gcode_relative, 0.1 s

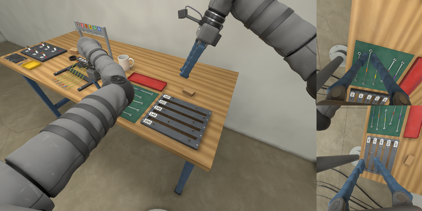R 557 -32 291, -16 34 -93, 98 -3 -18, 29. L 653 381 63, -1 0 -100, 96 -29 0, 10. Camera 100 10 574, 69 9 -72, 13 -99 0

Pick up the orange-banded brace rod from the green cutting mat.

T1 G91 G1 X1.1 Y0.2 Z-0.2 A-0.1 B0.2 C-0.6 S28.7
